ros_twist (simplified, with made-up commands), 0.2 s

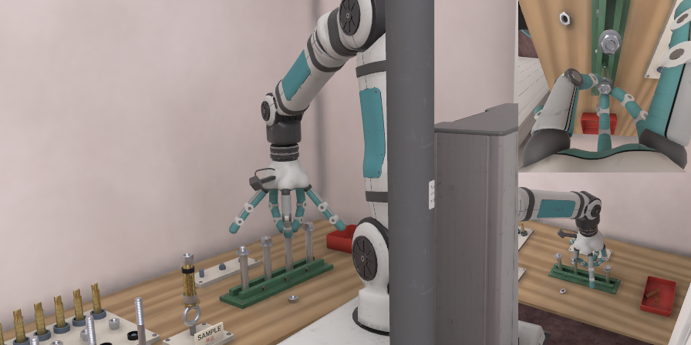R 429 -190 935, 0 0 -100, 61 -79 1, 26, tips 0 -21 147, 111 -36 130, 12 17 146, -12 17 147, -109 -35 133. Camera -417 850 1337, 65 -73 -20, -76 -65 -5

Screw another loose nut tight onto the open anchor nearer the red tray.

twist: {linear: {x: 0.003, y: 0.002, z: 0.001}, angular: {x: 0.00, y: 0.00, z: 2.03}}
gripper: {position: 0.026}
thumb: {thumb_x: 0.000, thumb_y: 0.000, thumb_z: 0.000}
index: {index_x: 0.000, index_y: 0.000, index_z: 0.000}
middle: {middle_x: 0.000, middle_y: 0.000, middle_z: 0.000}
ring: {ring_x: 0.000, ring_y: 0.000, ring_z: 0.000}
little: {little_x: -0.008, little_y: -0.001, little_z: -0.008}
